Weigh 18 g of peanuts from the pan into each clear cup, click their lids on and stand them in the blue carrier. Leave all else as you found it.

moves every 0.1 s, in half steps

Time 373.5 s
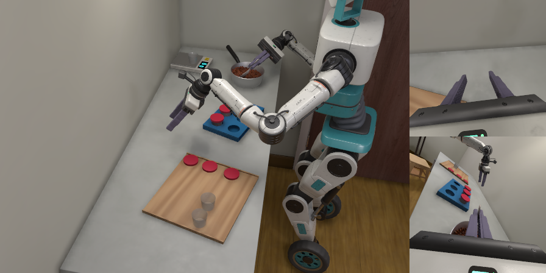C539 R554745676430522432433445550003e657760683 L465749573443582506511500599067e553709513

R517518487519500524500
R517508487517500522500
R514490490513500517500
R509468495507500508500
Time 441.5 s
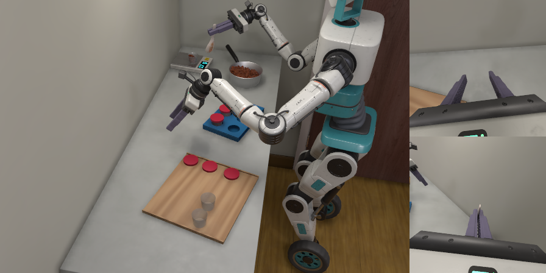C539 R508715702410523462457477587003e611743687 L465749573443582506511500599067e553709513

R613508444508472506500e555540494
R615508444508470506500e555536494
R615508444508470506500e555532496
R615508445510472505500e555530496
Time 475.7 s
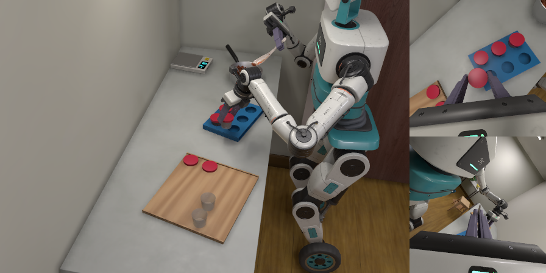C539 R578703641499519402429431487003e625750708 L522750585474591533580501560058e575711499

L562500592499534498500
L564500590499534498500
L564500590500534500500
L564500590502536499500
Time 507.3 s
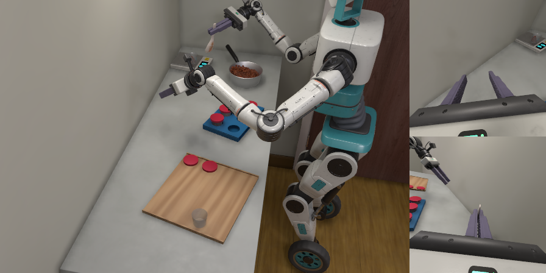C539 R508715703418524448443478579003e611739696 L462733604446563556572500569067e551708515

R613508444507480508500e556550479
R613508444506480507500e558546479
R613508444508480506500e559540481
R613508446509480508500e574538497
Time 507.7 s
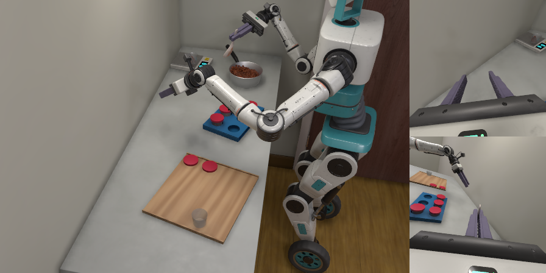C539 R533717691424523440435470570003e624750691 L462733604446563556572500569067e551708515

R611508447509482508500e588534508
R611508447509482508500e598528513
R604512451506480507500e588520503
R566530475499484498500e557512496
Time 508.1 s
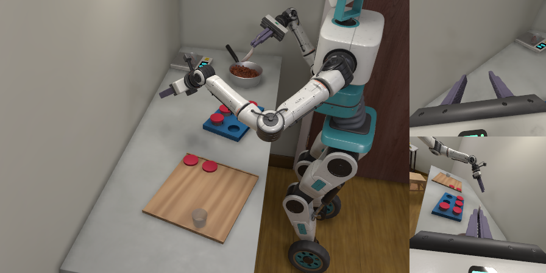C539 R557719679431524432429462560003e644757692 L462733604446563556572500569067e551708515

R523550500493490490500e527506494
R497564511493494490500e516506491
R491566511494498493500e516506485
R493562506e519508480
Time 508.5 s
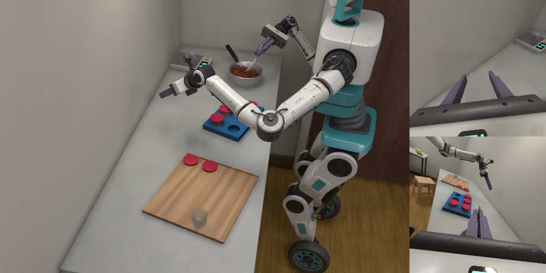C539 R559732680436524427424470557003e649758689 L462733604446563556572500569067e551708515

R495556504
R493546506505502503500
R490532509509500508500
R486522510510500514500
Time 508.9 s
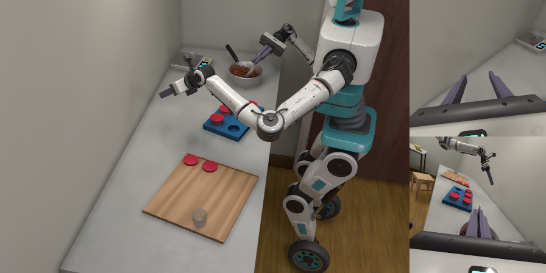C539 R557742681435524428425466557003e652759686 L462733604446563556572500569067e551708515

R484518511513500515500
R483516513513502517500
R483512513513502517500
R486492510
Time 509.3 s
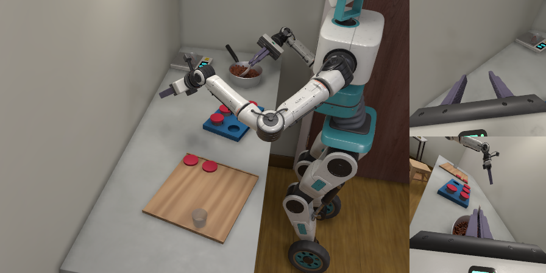C539 R554745684432523431430452553003e653759686 L462733604446563556572500569067e551708515

R490470507
R499454502e479494514
R508448493502498501500e484496509
R517464487507498510500
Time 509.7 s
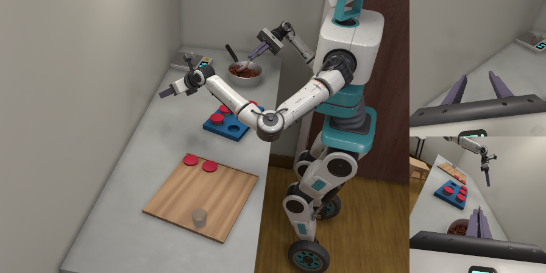C539 R554736684431523431431450552003e649759688 L462733604446563556572500569067e551708515

R522488483514500519500
R527508480521500529500
R533520476528498538500
R533530476532500545500
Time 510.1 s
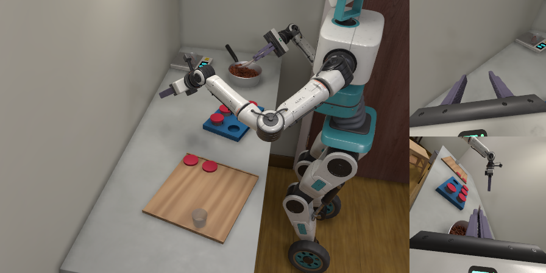C539 R559737680427519434443429542003e658761680 L462733604446563556572500569067e551708515

R531536476534500546500e553504424
R525538480534500546500
R517538487533498542500
R510534491527498534500
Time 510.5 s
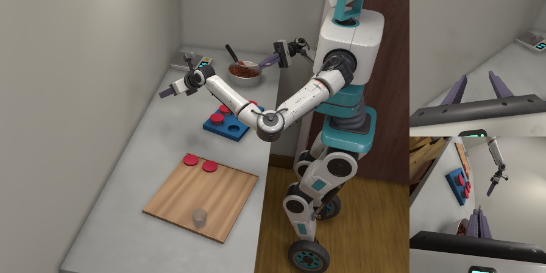C539 R565745676422509438472406521003e668761666 L462733604446563556572500569067e551708515

R507526494522500525500
R503516497516500518500
R502510499510500512500
R500506500
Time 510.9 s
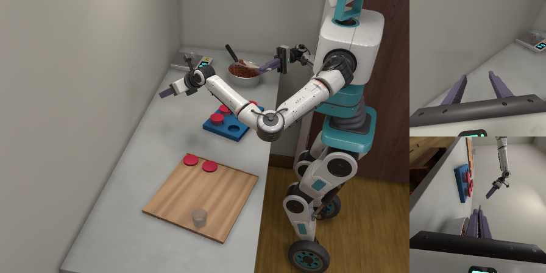C539 R566749675421504438487401510003e670760663 L462733604446563556572500569067e551708515

hold
hold
hold
hold
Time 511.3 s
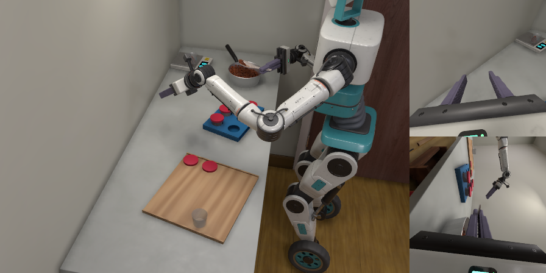C539 R566750675421504438487401510003e670760663 L462733604446563556572500569067e551708515

R492494502500502500500
R481488506498504499500e496502514
R463478509497506497500e491504528
R446470514495510497500
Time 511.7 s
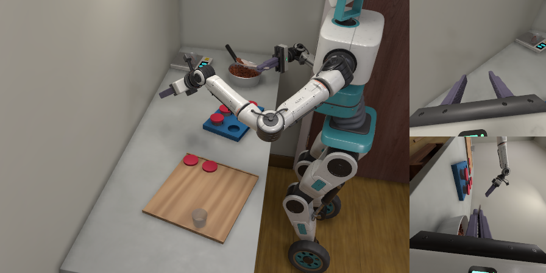C539 R561747676420505440486402511003e669761666 L462733604446563556572500569067e551708515

R430460518493512496500
R419454522492514494500
R412458526491516492500
R408466527491518492500e424496512
